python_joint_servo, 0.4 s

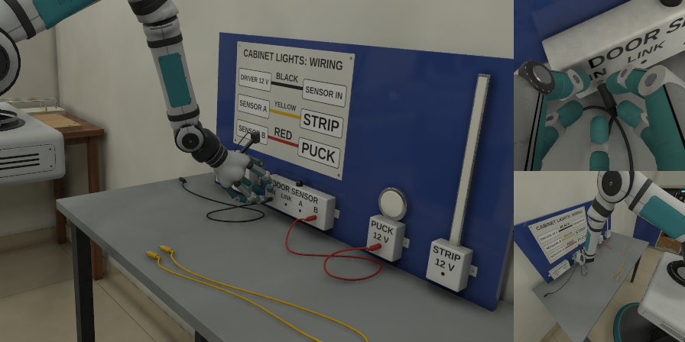R joints -11 53 108 -141 35 -41, 713 33 874, 74 -23 -63, -67 -25 -70, 35, tips 0 -27 147, 23 -8 147, 15 20 147, -15 21 147, -23 -7 146. Torso joints 752. Base. Camera -113 -912 1301, 62 73 -29, 77 -64 5
arm.servo_j([-0.190, 0.918, 1.891, -2.455, 0.616, -0.716])
arm.gripper.move(0.035)
arm.move_thumb(0.000, -0.027, 0.147)
arm.move_index(0.023, -0.008, 0.147)
arm.move_middle(0.015, 0.020, 0.147)
arm.move_ring(-0.015, 0.021, 0.147)
arm.move_little(-0.023, -0.007, 0.146)
torso.move(0.752)
base.move(0.000, 0.000, 0.000)

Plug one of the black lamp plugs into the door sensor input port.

arm.servo_j([-0.202, 0.924, 1.887, -2.412, 0.629, -0.774])
arm.gripper.move(0.033)
arm.move_thumb(0.000, -0.025, 0.147)
arm.move_middle(0.014, 0.020, 0.147)
arm.move_ring(-0.015, 0.021, 0.146)
arm.move_little(-0.023, -0.008, 0.147)
